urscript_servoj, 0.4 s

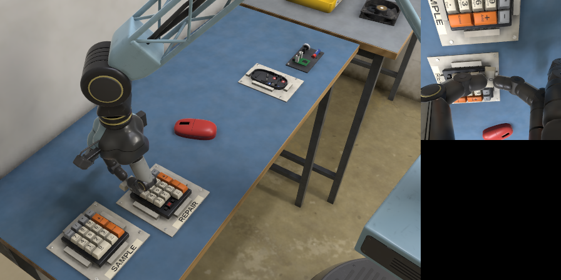R joints -28 34 14 98 -10 48 45, 603 424 63, 1 1 -100, 100 3 1, 8, tips 0 -18 158, 30 106 171, 0 13 160, -30 101 174. Torso joints 433. Base. Camera 83 747 780, 47 -53 -71, -74 -67 1
servoj([-0.4827, 0.6015, 0.2444, 1.7108, -0.1830, 0.8411, 0.7789])
rq_move(242)
set_thumb([0.000, -0.018, 0.158])
set_index([0.030, 0.106, 0.171])
set_middle([0.000, 0.013, 0.160])
set_ring([-0.030, 0.101, 0.174])
set_torso([0.433])
set_base([0.000, 0.000, 0.0000])

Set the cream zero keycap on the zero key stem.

servoj([-0.4730, 0.4888, 0.2790, 1.9318, -0.1930, 0.7430, 0.7116])
rq_move(255)
set_thumb([0.000, -0.014, 0.156])
set_index([0.030, 0.111, 0.168])
set_middle([0.000, 0.007, 0.157])
set_base([0.000, 0.000, 0.0002])
